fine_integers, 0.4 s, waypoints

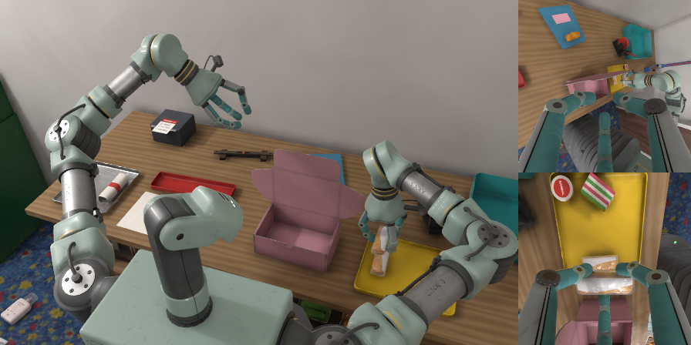R 527 -236 114, -1 -13 -99, -84 55 -6, 44, tips 0 -29 146, 25 13 146, -29 16 147. L 584 156 366, 18 -67 -72, 31 -65 69, 30, tips 0 23 147, 20 -12 147, -20 -11 146. Base. Camera -327 -280 1017, 71 31 -64, 36 -93 -5
52696,-23647,11411,14534,-26988,1726,4366,0,-2870,14592,2463,1293,14591,-2875,1614,14709,58381,15609,36603,23253,4597,613,3032,0,2301,14667,2029,-1177,14681,-1999,-1138,14650,0,0,0

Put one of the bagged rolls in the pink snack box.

52191,-12170,11953,14383,-26222,3254,2818,0,-2413,14453,1834,1178,14458,-1895,1106,14377,58368,15627,36556,23249,4596,615,2994,0,2383,14642,2014,-1132,14613,-2014,-1131,14612,9,-19,-3
